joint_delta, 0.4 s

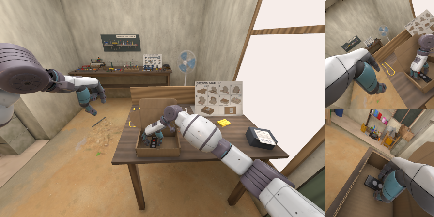R joints 79 22 -53 87 75 -75 -37, 741 60 843, 0 0 -100, 8 100 0, 47, tips 22 26 153, 30 95 155, 6 92 154. L joints 81 64 -30 130 58 -82 42, 657 274 1165, 25 -4 -97, -95 16 -25, 31, tips 21 -23 153, 21 -93 155, 9 -54 93. Torso joints 436. Base. Head 0 31. Camera 226 0 1413, 85 0 -52, 0 -100 0

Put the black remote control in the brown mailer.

R522501509518508472525502t499496501i500498500m500501500 L500501501501501501500499t500500500i500500500m500500500 B500500500
